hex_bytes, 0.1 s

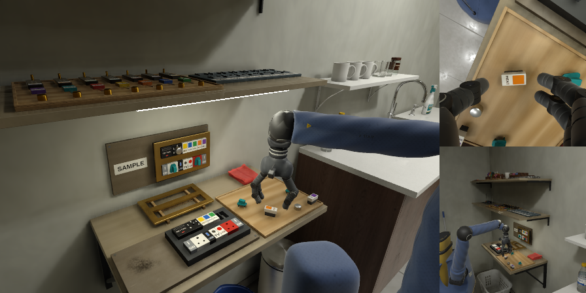R 202 529 802, 0 100 1, -88 0 47, 73, tips 0 -48 177, 15 47 178, -15 47 178. Base. Camera 602, 1 38 93, 100 -2 0

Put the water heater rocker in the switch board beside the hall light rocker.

7FB80382C80080080097380084C8008007B18008007B1800800800800
